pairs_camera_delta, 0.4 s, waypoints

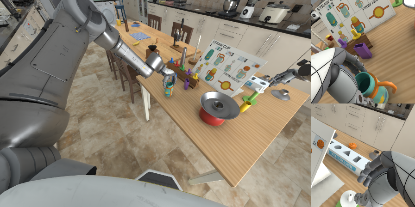R 722 -126 643, -28 41 87, 66 -57 48, 23, tips 15 31 134, 25 70 135, 7 71 135, -11 43 71. L 99 -133 753, 4 68 74, -82 44 -36, 54, tips 13 -14 134, 26 -84 135, 6 -85 135, -11 -47 60. Base. Head 12 50. Camera 1344, 0 -64 -77

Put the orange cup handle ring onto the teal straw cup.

R: position x=-1 y=+2 z=+1 grip=-1 thumb thumb_x=+0 thumb_y=+1 thumb_z=+0 middle middle_x=+0 middle_y=-1 middle_z=+0 ring ring_x=+0 ring_y=+0 ring_z=+0 | L: position x=+1 y=+1 z=+2 rotation rx=+0.1 ry=+0.1 rz=+0.0 grip=-15 thumb thumb_x=+0 thumb_y=-4 thumb_z=+0 index index_x=+0 index_y=+2 index_z=+0 middle middle_x=+0 middle_y=+2 middle_z=+0 ring ring_x=+0 ring_y=+1 ring_z=+0
